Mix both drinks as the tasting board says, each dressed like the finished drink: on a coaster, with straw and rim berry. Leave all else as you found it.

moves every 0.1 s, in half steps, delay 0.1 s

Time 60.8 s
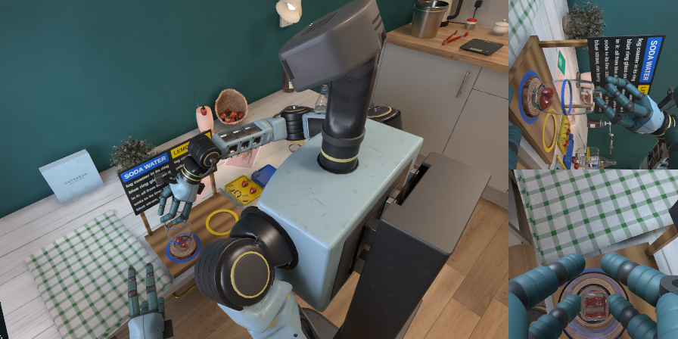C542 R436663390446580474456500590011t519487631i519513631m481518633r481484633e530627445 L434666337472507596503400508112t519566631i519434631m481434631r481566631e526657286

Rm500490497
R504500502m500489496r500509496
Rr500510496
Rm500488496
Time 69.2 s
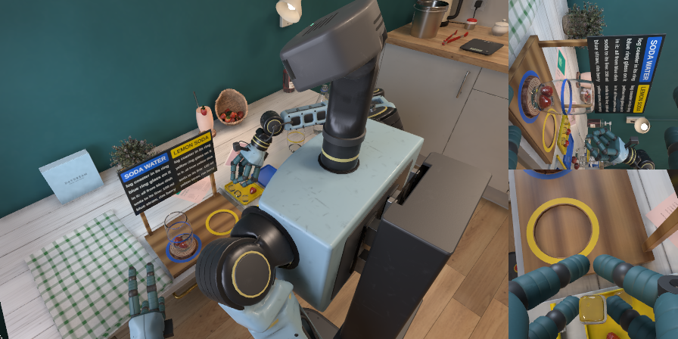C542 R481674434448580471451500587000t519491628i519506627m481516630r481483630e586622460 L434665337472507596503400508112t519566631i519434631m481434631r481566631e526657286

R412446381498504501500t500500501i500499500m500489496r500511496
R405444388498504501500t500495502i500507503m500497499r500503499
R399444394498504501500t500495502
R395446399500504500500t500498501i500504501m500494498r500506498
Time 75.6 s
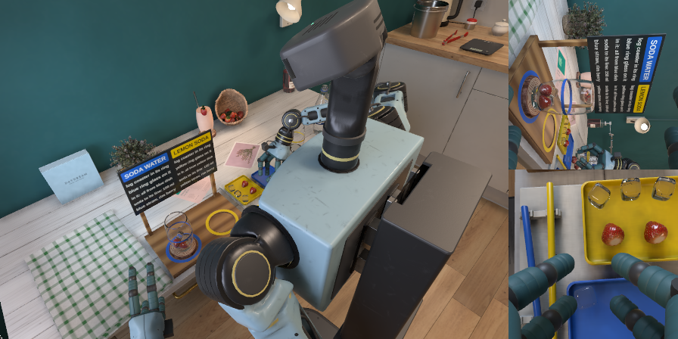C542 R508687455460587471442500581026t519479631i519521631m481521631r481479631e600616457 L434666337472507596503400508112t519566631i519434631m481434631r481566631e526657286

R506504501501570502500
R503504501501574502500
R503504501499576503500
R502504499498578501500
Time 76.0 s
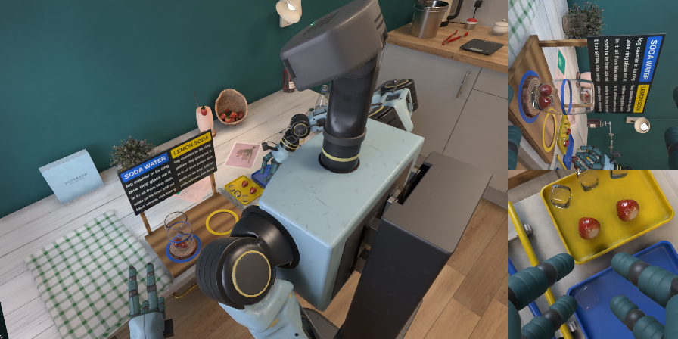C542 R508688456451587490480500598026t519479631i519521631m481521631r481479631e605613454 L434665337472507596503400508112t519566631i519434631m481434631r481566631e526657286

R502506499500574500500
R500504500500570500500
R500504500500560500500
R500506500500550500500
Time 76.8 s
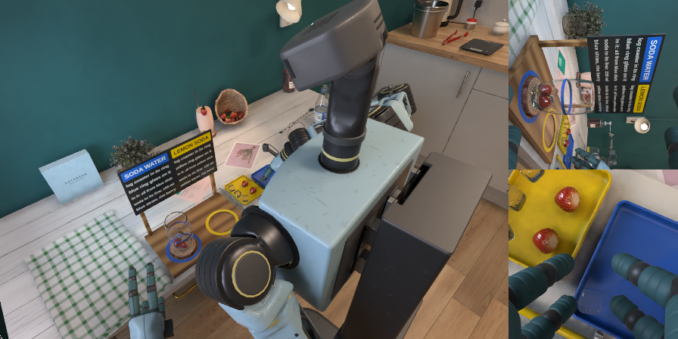C542 R509693457454587520540500592026t519479631i519521631m481521631r481479631e605617454 L434665337472507596503400508112t519566631i519434631m481434631r481566631e526657286

R505510511
R505510511
R506514508
R504514507t500505500i500494500m500496500r500506500
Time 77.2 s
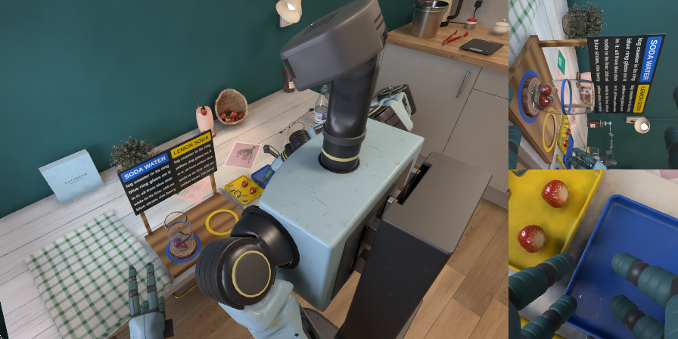C542 R510696460454587520541500591026t519479631i519521631m481521631r481479631e604618454 L434665337472507596503400508112t519566631i519434631m481434631r481566631e526657286

R502510503
Rt500505500i500494500m500495500r500506500
Rt500504500i500496500m500498500r500501500
Rt500503499i500496498m500495498r500506498
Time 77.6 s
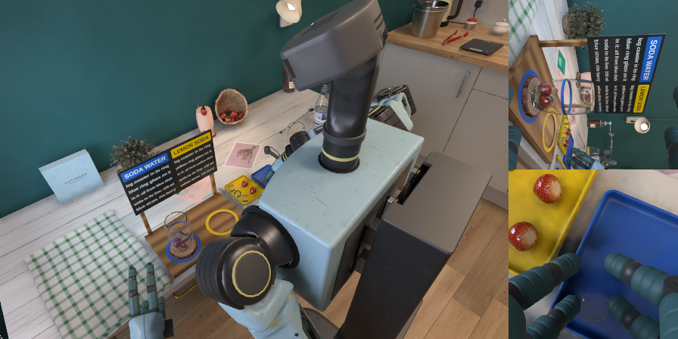C542 R510697460454587520541500591015t519484631i519516631m481518631r481483632e604618454 L434665337472507596503400508112t519566631i519434631m481434631r481566631e526657286

Rt500505497i500491496m500490496r500511495
Rt500508496i500486494m500484494r500517493
Ri500488495m500484494r500517493
hold
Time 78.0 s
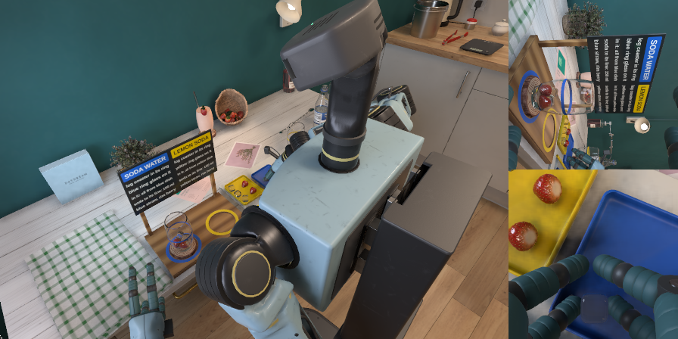C542 R510697460455587520541500591000t519491628i519505627m481517631r481484631e604618454 L434665337472507596503400508112t519566631i519434631m481434631r481566631e526657286

Rt500500501i500500499m500489496r500512495
Rt500495502i500508503m500496499r500504499
hold
Rt500498501i500503502m500493498r500507498
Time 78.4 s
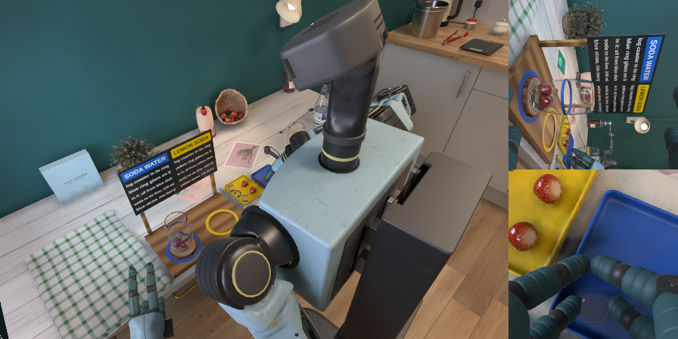C542 R510697460454587520541500591003t519489629i519508628m481518631r481484631e604618454 L434665337472507596503400508112t519566631i519434631m481434631r481566631e526657286

Rt500504498i500494497m500487495r500513494
R499500498t500507497i500490495m500484494r500517493e498494504
R498500497
Rt500503499i500495498
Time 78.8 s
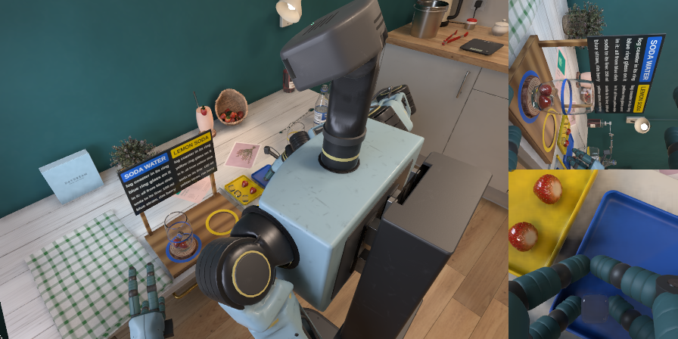C542 R510698460454587520541500591000t519492628i519505627m481518631r481485631e604618454 L434665337472507596503400508112t519566631i519434631m481434631r481566631e526657286

Rt500496502i500505502m500493498r500507498
Rt500494502i500507503m500496499r500504499
Rt500495502
Rt500501499i500499499m500490496r500510496
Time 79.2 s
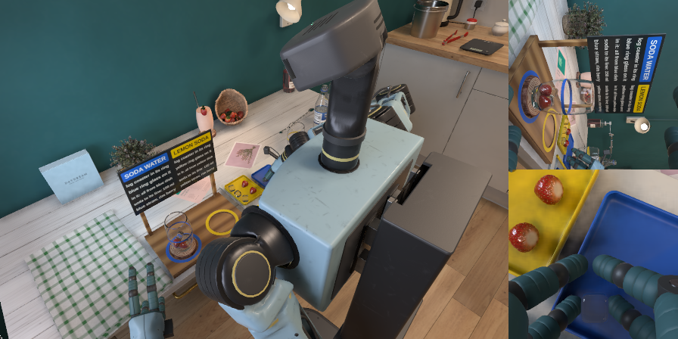C542 R510698460454587520541500591005t519488630i519509628m481518631r481484631e604618454 L434665337472507596503400508112t519566631i519434631m481434631r481566631e526657286

R501488497t500507497i500491496m500484494r500516493
R499466496i500490496
R488444486500496500500i500493497m500484494
R470428470500488500500t500500501i500500501m500488496r500512496
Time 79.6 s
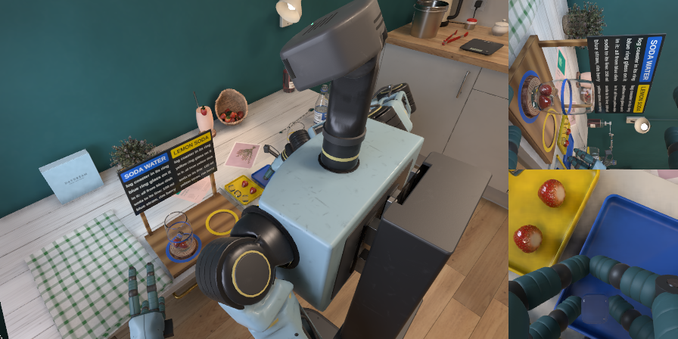C542 R510695460455587520541500591000t519491628i519504627m481518631r481485631e604617454 L434665337472507596503400508112t519566631i519434631m481434631r481566631e526657286

R445426448500478500500t500495502i500508503m500496499r500504499
R420432421498468501500i500507503
R403440404498462501500t500498501i500503501m500493498r500507498
R395444395497458502500t500504498i500494497m500487495r500513495
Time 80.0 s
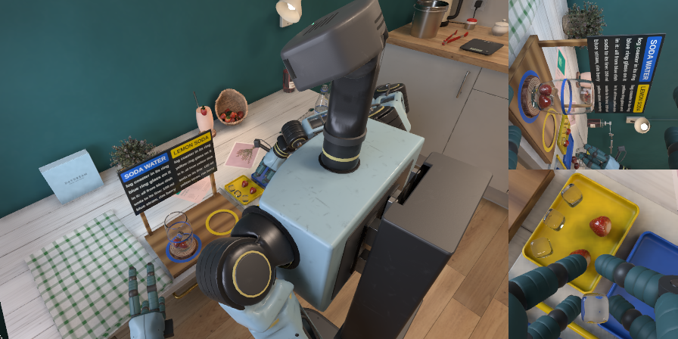C542 R497681448452587512525501597007t519487630i519510629m481518631r481484631e597619457 L434665337472507596503400508112t519566631i519434631m481434631r481566631e526657286

R392446394497458502500t500507497i500490495m500483493r500516493e388536523
R393446396497458502500i500492496
R395444395498458504500t500503499m500484494
R395444395500458507500t500496502i500505502m500493498r500507498
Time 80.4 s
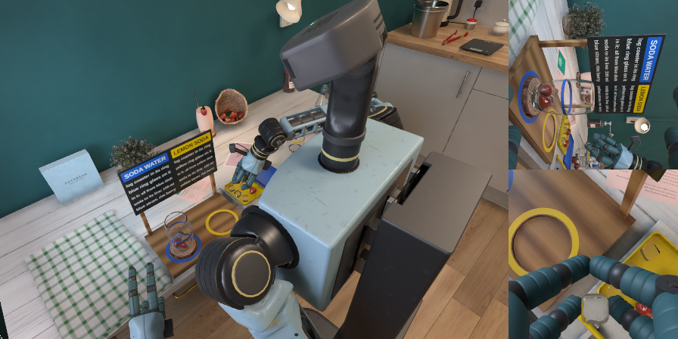C542 R481673432450587500503502600000t519492628i519505626m481517631r481485631e582624460 L434666337472507596503400508112t519566631i519434631m481434631r481566631e526657286

R395444392501460512500t500494502i500507503m500496499r500504499
R397446394499460513500t500495502
R397444394499460513500t500501500i500499500m500490497r500510497
R396444397499460513500t500507497i500491496m500484494r500516493
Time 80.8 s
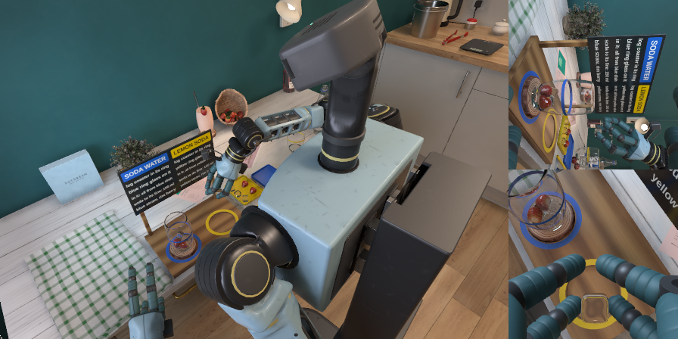C542 R462664414447584487479502598007t519487630i519510629m481518631r481484631e560627459 L434666337472507596503400508112t519566631i519434631m481434631r481566631e526657286

R399452402499464513500i500490496
R409468412498470511500i500493497m500484494
R422490427498480508500t500500501i500499500m500488496r500511496
R433512444t500495502i500507503m500496499r500503499
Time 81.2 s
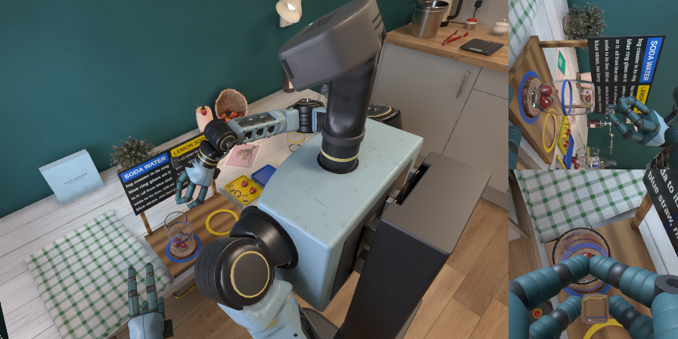C542 R445657397447581475459501591000t519492628i519504627m481518631r481485631e539625452 L434666337472507596503400508112t519566631i519434631m481434631r481566631e526657286

R450528462t500495502i500507503
R468540478t500498501i500504502m500493498r500507498
R486536490t500504498i500495497m500487495r500513495
Rt500507497i500490495m500484493r500516493
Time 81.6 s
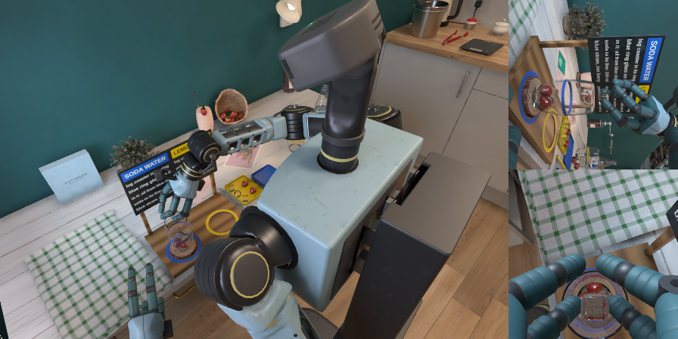C542 R436661390447580473456500590006t519488630i519510629m481518631r481484631e530626446 L434666337472507596503400508112t519566631i519434631m481434631r481566631e526657286

hold
Rt500503499i500495498m500484494
Rt500496502i500505502m500494498r500507498
Rt500495502i500507503m500496499r500504499
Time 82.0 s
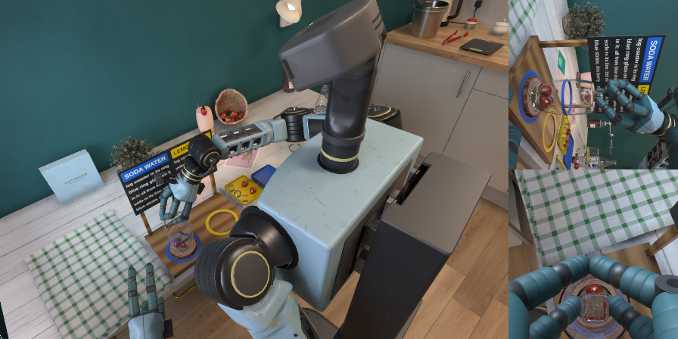C542 R436663390446580474456500590000t519492628i519505627m481517631r481485631e530628445 L434666337472507596503400508112t519566631i519434631m481434631r481566631e526657286

Rm500496499
Rt500501500i500499500m500490497r500510497
R504500502t500506497i500491496m500484494r500516493
Rr500516493
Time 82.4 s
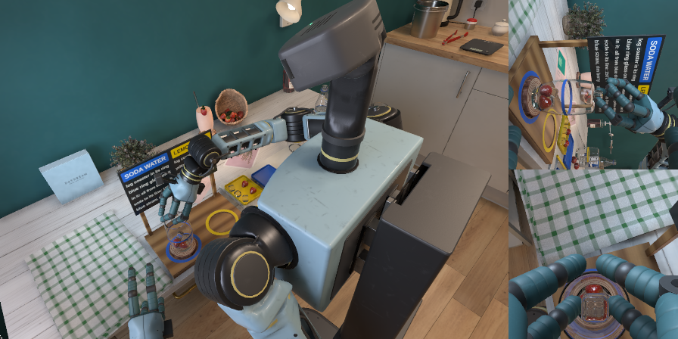C542 R436663390446580474456500590004t519488630i519509629m481518631r481485631e530628445 L434666337472507596503400508112t519566631i519434631m481434631r481566631e526657286

Rt500504498m500484494
Rt500500501i500499500m500488496r500511496
R503498501t500495503i500507503m500496499r500503499
Rt500495502
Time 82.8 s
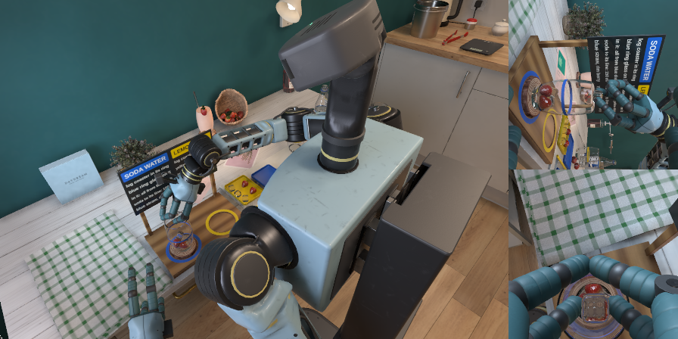C542 R436663390446580474456500590000t519491629i519505627m481518631r481485631e530628445 L434666337472507596503400508112t519566631i519434631m481434631r481566631e526657286

Rt500498500i500503501m500492497r500507497
R503498498t500504498i500494497m500486495r500514495e503528486
Rt500507497i500490495m500484493r500516493e506558469
Ri500492496m500484494e509580453
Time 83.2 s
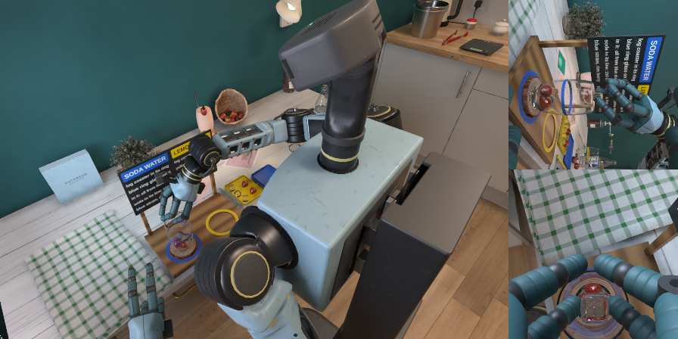C542 R436663390446580474456500590001t519490629i519507628m481518631r481485631e530629445 L434666337472507596503400508112t519566631i519434631m481434631r481566631e526657286

Rt500503499e508584441
Rt500496501i500505502m500494498r500507498e507580432
Rt500495502i500508503m500496499r500504499e504564439
R503500501i500506503
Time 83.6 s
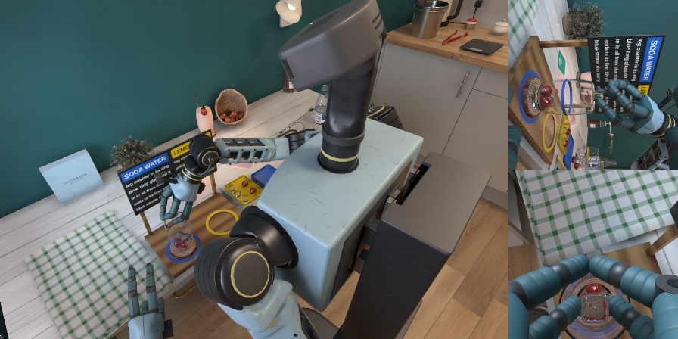C542 R436663390446580473456501590003t519489629i519507628m481518631r481484631e532645433 L434666337472507596503400508112t519566631i519434631m481434631r481566631e526656286

Rt500502499i500498499m500489496r500511496
Rt500507497i500490496m500483494r500516493
hold
R503498501t500503499i500494497m500484494
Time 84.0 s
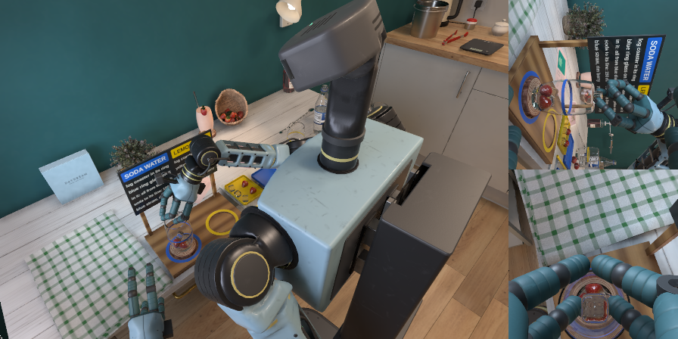C542 R436663390446580473456500590000t519491628i519505627m481517631r481485631e532647431 L434666337472507596503400508112t519566631i519434631m481434631r481566631e526657286

Rt500499501i500500499m500488496r500512496
Rt500497501i500503501m500491497r500508497
Rt500490502i500512503m500500499r500499499
Rt500484502i500519504m500508500r500491500
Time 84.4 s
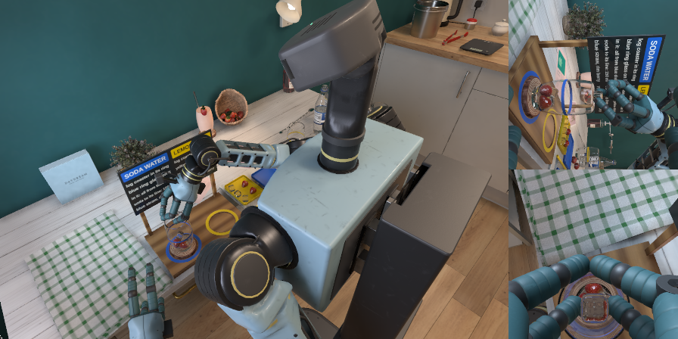C542 R436663390446580474456500590000t519489629i519506627m481518631r481484631e532647431 L434666337472507596503400508112t519566631i519434631m481434631r481566631e526657286

Rt500485502i500519503m500509500r500489500
Rm500509501r500490501
Rm500505501
Rm500502500r500498500
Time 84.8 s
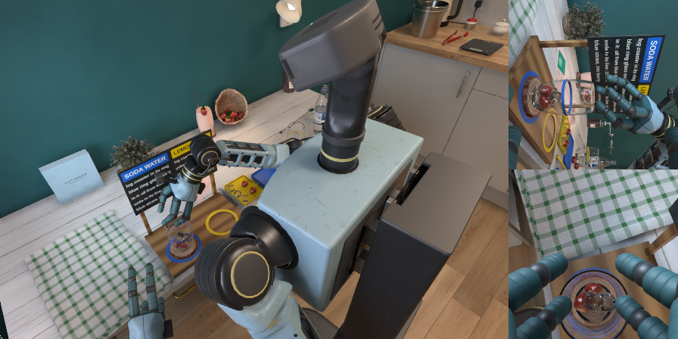C542 R436663390446580474456500590035t519474631i519525631m481526631r481474631e532647431 L434666337472507596503400508112t519566631i519434631m481434631r481566631e526657286

hold
R507484503
R513464508t500498500i500503500m500502500r500498500e497494507
R530450530503506501500t500486500i500515500m500514500r500486500e510494518
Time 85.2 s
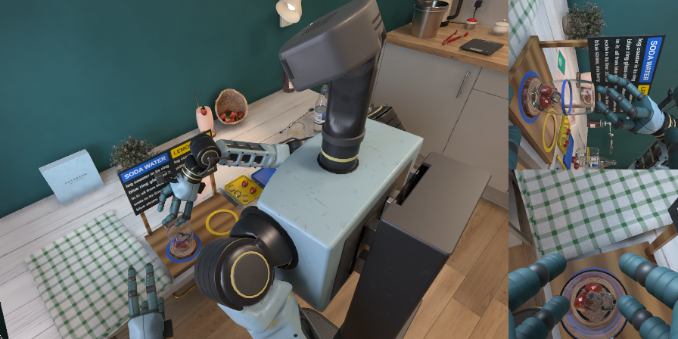C542 R437662390446580474456500590037t519473631i519526631m481527631r481473631e532647431 L434666337472507596503400508112t519566631i519434631m481434631r481566631e526657286

R550448556504516499500t500476500i500524500m500524500r500476500e527496530
R573454583506528498500m500521500e550500546
R591462605508536497500e569502552
R601468617509540496500i500506500e580502554
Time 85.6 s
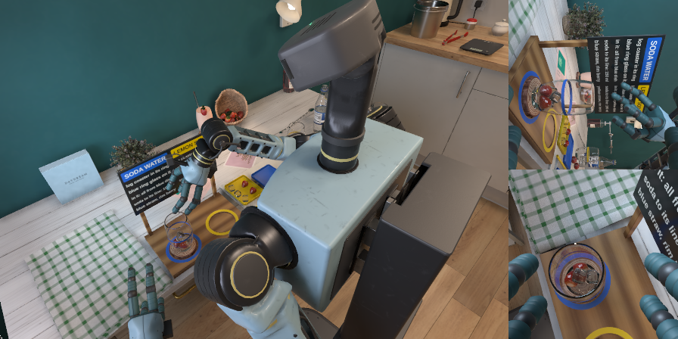C542 R445653400444580481466498594080t519451631i519547631m481548631r481452631e536646436 L434666337472507596503400508112t519566631i519434631m481434631r481566631e526657286

R605470622511542498500t500499500e586498553
R605472622509544496500e589494549
R605470622509544496500e590488543
R605470622509544496500
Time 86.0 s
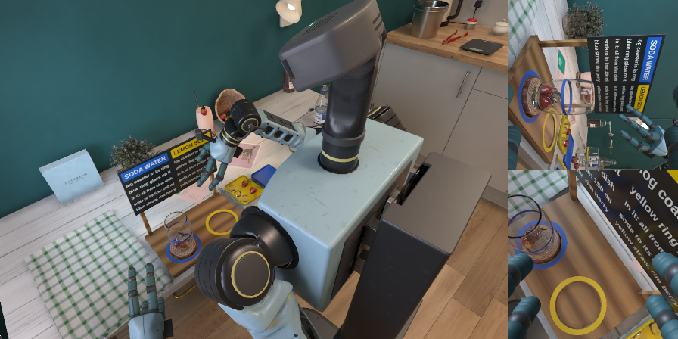C542 R463648422442581500490493599086t519449631i519551631m481551631r481449631e551646445 L434666337472507596503400508112t519566631i519434631m481434631r481566631e526657285

R605470622511544495500e599460549
R605474622511544495500e606452546
R606476624512544497500e610452534
R609482622511544498500e613458517
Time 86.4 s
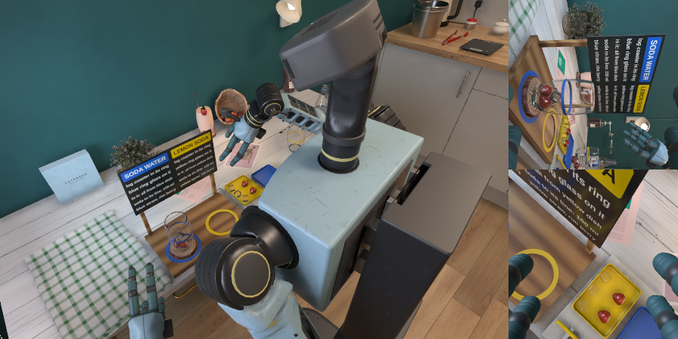C542 R480643443446582519515488598086t519449631i519551631m481551631r481449631e568641453 L434666337472507596503400508112t519566631i519434631m481434631r481566631e526657286

R611490618511546498500e620458506
R613500617510544500500e634452491
R615508616512542507500e646444473
R610514609513538513500e642464449
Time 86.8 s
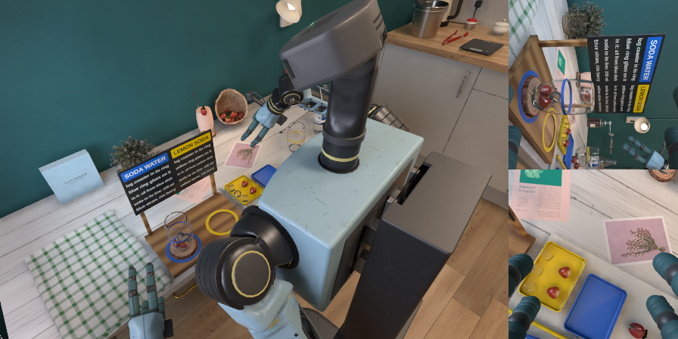C542 R499642464453580536540483590086t519449631i519551631m481551631r481449631e589634454 L434666337472507596503400508112t519566631i519434631m481434631r481566631e526657285

R603518599514534517500e616506426
R603524595515532519500e588554402
R611534596516534520500
R622542598517536522500
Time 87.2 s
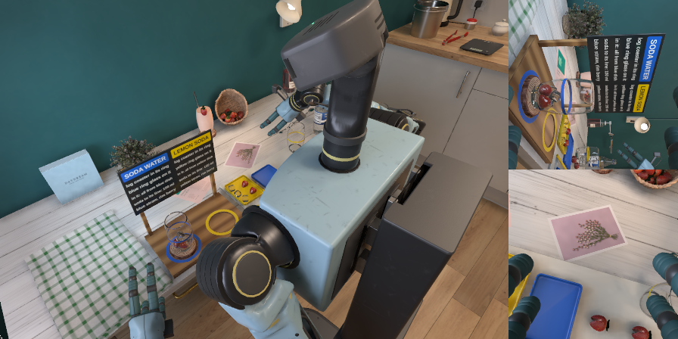C542 R517645482453572550558483580086t519449631i519551631m481551631r481449631e610633443 L434665337472507596503400508112t519566631i519434631m481434631r481566631e526657286

R629548598517538522500
R631552597517538522500
R630554595517538522500
R628556597517536522500
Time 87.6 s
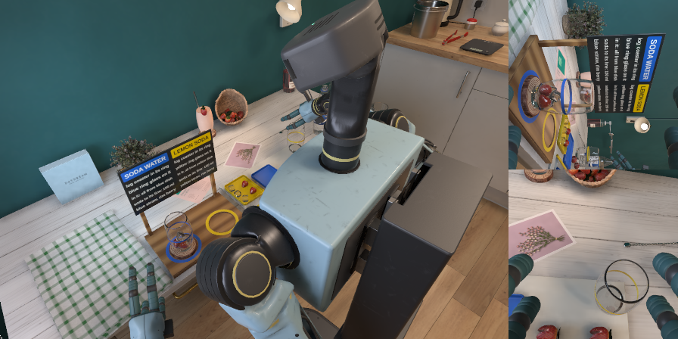C542 R538653499455561566575486564086t519449631i519551631m481551631r481449631e618646421 L434665337472507596503400508112t519566631i519434631m481434631r481566631e526657285

R626556596517536522500
R624556597516536523500
R624556597517536525500
R616554596516534523500
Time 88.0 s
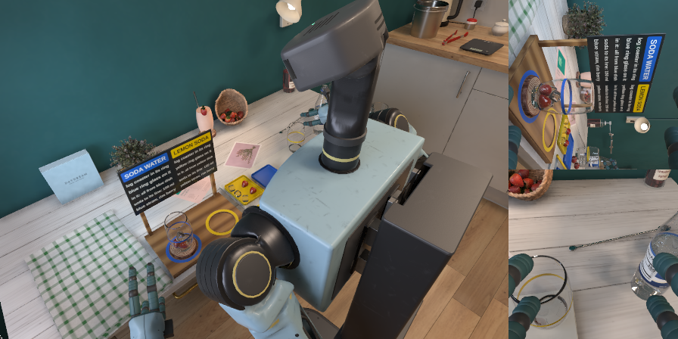C542 R559662516462548579588492547086t519449631i519551631m481551631r481449631e618651409 L434665337472507596503400508112t519566631i519434631m481434631r481566631e526657285

R594550589513530520500
R566542579512524514500
R533534567
R510524551504508502500
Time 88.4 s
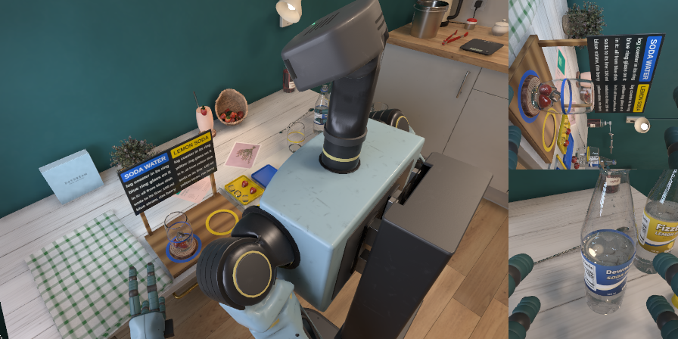C542 R575670533471537588595500531086t519449631i519551631m481551631r481449631e613655411 L434665337472507596503400508112t519566631i519434631m481434631r481566631e526657285

R501514530
hold
hold
R499498498
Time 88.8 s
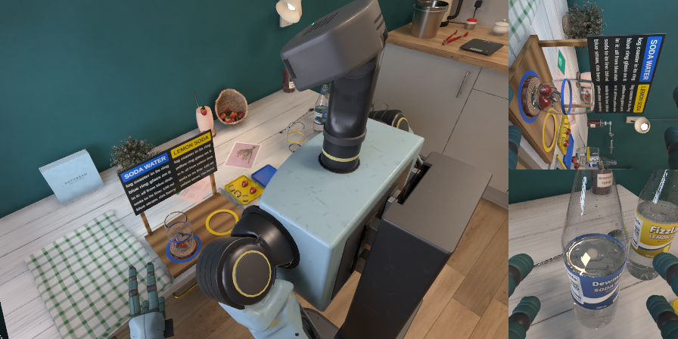C542 R575672537472537589595500530086t519449631i519551631m481551631r481449631e612655415 L434665337472507596503400508112t519566631i519434631m481434631r481566631e526657286

hold
R496502505
R493508519
R489516537
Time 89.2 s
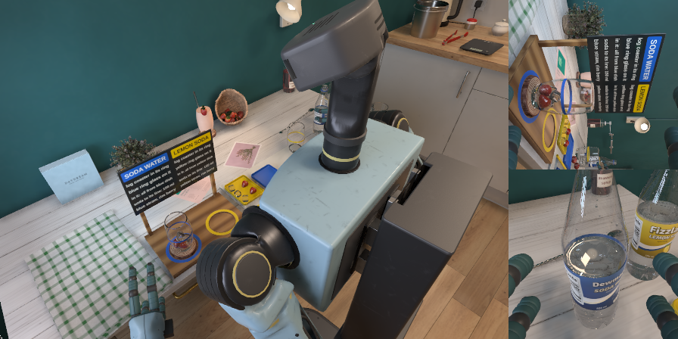C542 R575672537473537589596500530086t519449631i519551631m481551631r481449631e611655415 L434665337472507596503400508112t519566631i519434631m481434631r481566631e526657286

R485522549
R484522554
R486520551
R487516545
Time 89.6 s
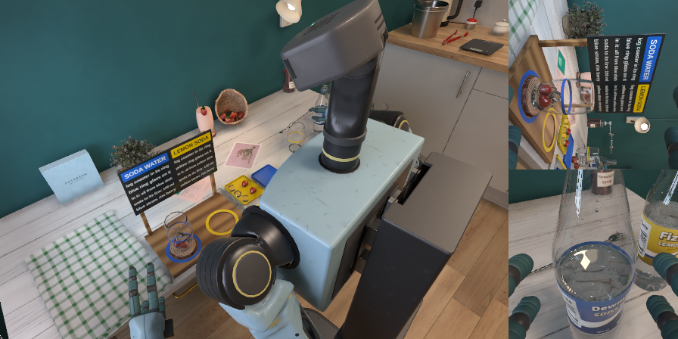C542 R573676546472537589596500530086t519449631i519551631m481551631r481449631e608654422 L434665337472507596503400508112t519566631i519434631m481434631r481566631e526657286

R490514538
R491512530
hold
R496502505
